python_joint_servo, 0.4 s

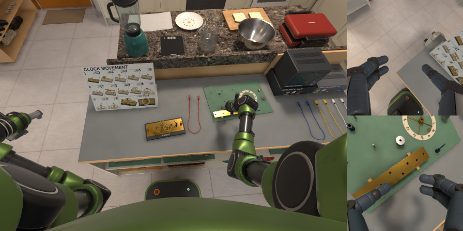R joints 24 10 70 28 -64 72, 558 -419 80, 23 -39 -89, -40 -87 28, 51, tips 0 -34 132, 12 33 133, -12 34 132. L joints 59 3 132 49 -106 91, 388 535 415, 39 38 -84, 70 -71 0, 67, tips 0 43 145, 12 -41 147, -12 -41 147. Torso joints 817. Base. Camera 95 -4 1002, 44 -3 -90, -7 -100 0
right.servo_j([0.413, 0.176, 1.217, 0.483, -1.119, 1.249])
right.gripper.move(0.051)
right.move_thumb(0.000, -0.034, 0.132)
right.move_index(0.012, 0.033, 0.133)
right.move_middle(-0.012, 0.034, 0.132)
left.servo_j([1.024, 0.054, 2.304, 0.857, -1.851, 1.584])
left.gripper.move(0.067)
left.move_thumb(0.000, 0.043, 0.145)
left.move_index(0.012, -0.041, 0.147)
left.move_middle(-0.012, -0.041, 0.147)
torso.move(0.817)
base.move(0.000, 0.000, 0.000)

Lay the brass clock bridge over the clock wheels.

right.servo_j([0.414, 0.224, 1.130, 0.544, -0.908, 1.683])
right.move_thumb(0.000, -0.034, 0.131)
right.move_index(0.012, 0.034, 0.132)
left.gripper.move(0.066)
left.move_thumb(0.000, 0.042, 0.145)
left.move_index(0.012, -0.041, 0.146)
left.move_middle(-0.012, -0.041, 0.146)
